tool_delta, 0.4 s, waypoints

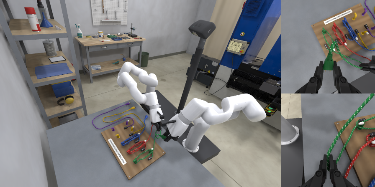R 203 796 708, 25 71 -65, -93 0 -36, 6. L 207 643 512, -45 89 -8, -17 0 99, 23. Camera 858, 4 56 82, 100 -8 0

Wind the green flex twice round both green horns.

R515607451484500515494 L573485503499524503477
